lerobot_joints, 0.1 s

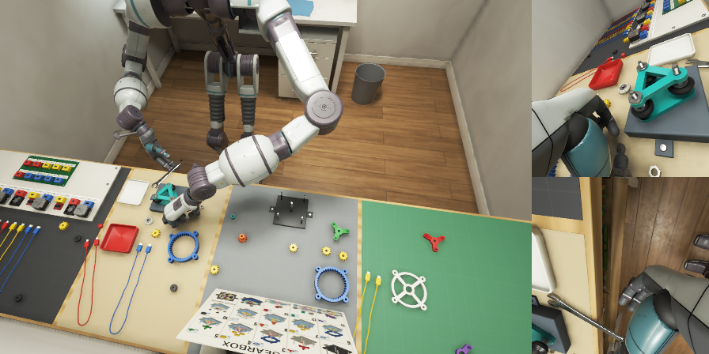R joints 1 36 -7 126 64 -58 134, 476 -137 2, 46 89 -6, -3 -5 -100, 84, tips 21 6 153, 30 110 154, 6 110 155. L joints 89 38 -90 95 67 -41 5, 724 20 6, 0 0 -100, -57 82 0, 17, tips 24 -32 134, 26 -85 135, 9 -54 93. Torso joints 485. Base. Camera 1069 439 984, -51 -13 -85, -18 98 -4
{"right_j1.pos": 1.1, "right_j2.pos": 35.9, "right_j3.pos": -6.7, "right_j4.pos": 126.2, "right_j5.pos": 63.6, "right_j6.pos": -57.9, "right_j7.pos": 134.2, "right_grip.pos": 71, "right_thumb_x.pos": 21.4, "right_thumb_y.pos": 5.7, "right_thumb_z.pos": 153.5, "right_index_x.pos": 30.1, "right_index_y.pos": 110.4, "right_index_z.pos": 154.4, "right_middle_x.pos": 5.6, "right_middle_y.pos": 110.0, "right_middle_z.pos": 154.8, "left_j1.pos": 88.9, "left_j2.pos": 37.8, "left_j3.pos": -89.7, "left_j4.pos": 94.6, "left_j5.pos": 66.8, "left_j6.pos": -41.0, "left_j7.pos": 5.4, "left_grip.pos": 14, "left_thumb_x.pos": 24.0, "left_thumb_y.pos": -31.7, "left_thumb_z.pos": 133.6, "left_index_x.pos": 25.5, "left_index_y.pos": -84.5, "left_index_z.pos": 135.4, "left_middle_x.pos": 8.9, "left_middle_y.pos": -54.1, "left_middle_z.pos": 92.6, "t1.pos": 485.5, "forward.pos": 0.0, "left.pos": 0.0, "turn_left.pos": 0.0}

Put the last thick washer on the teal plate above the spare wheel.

{"right_j1.pos": 1.1, "right_j2.pos": 35.9, "right_j3.pos": -6.7, "right_j4.pos": 126.2, "right_j5.pos": 63.6, "right_j6.pos": -57.9, "right_j7.pos": 134.2, "right_grip.pos": 71, "right_thumb_x.pos": 21.4, "right_thumb_y.pos": 5.8, "right_thumb_z.pos": 153.5, "right_index_x.pos": 30.1, "right_index_y.pos": 110.5, "right_index_z.pos": 154.3, "right_middle_x.pos": 5.6, "right_middle_y.pos": 110.1, "right_middle_z.pos": 154.8, "left_j1.pos": 88.5, "left_j2.pos": 37.6, "left_j3.pos": -89.7, "left_j4.pos": 94.2, "left_j5.pos": 66.6, "left_j6.pos": -40.6, "left_j7.pos": 5.2, "left_grip.pos": 15, "left_thumb_x.pos": 24.1, "left_thumb_y.pos": -31.6, "left_thumb_z.pos": 133.6, "left_index_x.pos": 25.5, "left_index_y.pos": -84.3, "left_index_z.pos": 135.4, "left_middle_x.pos": 8.9, "left_middle_y.pos": -54.1, "left_middle_z.pos": 92.7, "t1.pos": 485.5, "forward.pos": 0.0, "left.pos": 0.2, "turn_left.pos": 0.0}
